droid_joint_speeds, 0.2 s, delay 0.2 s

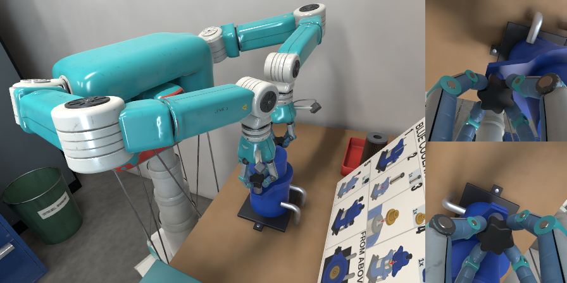R joints 97 22 -82 86 97 -81 -94, 426 20 179, -1 1 -100, -100 6 1, 30, tips 0 -23 121, 24 0 122, 0 21 121, -23 0 122. L joints 87 60 -81 122 -86 80 65, 376 189 180, -1 0 -100, 97 -24 -1, 33, tips 0 23 122, 22 0 123, 0 -23 123, -21 0 123. Torso joints 425. Base. Camera 713 -342 596, -64 54 -54, 69 71 -12

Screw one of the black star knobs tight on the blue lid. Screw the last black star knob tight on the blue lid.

[0.01, 0.00, -0.01, -0.01, 0.05, -0.01, 2.05, 0.88, 0.000, 0.000, 0.000, 0.000, 0.000, 0.000, 0.000, 0.000, 0.000, 0.000, 0.000, 0.000, -0.07, 0.00, 0.08, 0.03, -0.06, 0.04, -2.07, 0.86, 0.000, 0.000, 0.000, 0.000, 0.000, 0.000, 0.000, 0.000, 0.000, 0.000, 0.000, 0.000, -0.001, 0.000, 0.000, 0.00]
